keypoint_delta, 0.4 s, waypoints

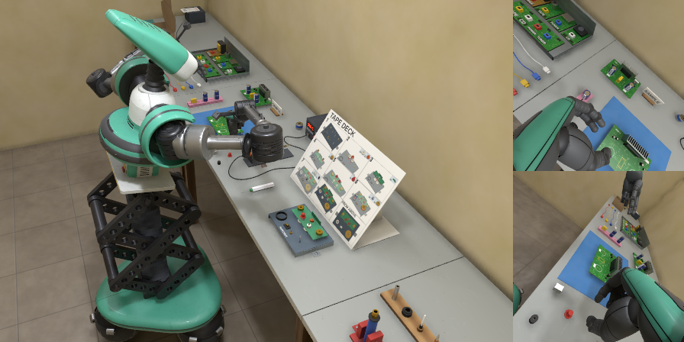R -77 997 1574, -1 100 7, -33 -7 94, 12, tips 15 27 124, 15 66 125, 6 43 74, -10 40 66, -21 39 59. L -228 897 1926, 59 61 -53, -21 -51 -83, 32, tips 15 -24 124, 24 -70 125, 6 -70 125, -10 -40 66, -21 -39 60. Base. Camera 1096, 1 60 80, 100 -2 0

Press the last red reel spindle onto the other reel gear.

R494530503496501494488501500t500500500i500499500m500501500r500500500l500500500 L500500500501502503499497495t500501500i500500500m500501500r500500499l500500499
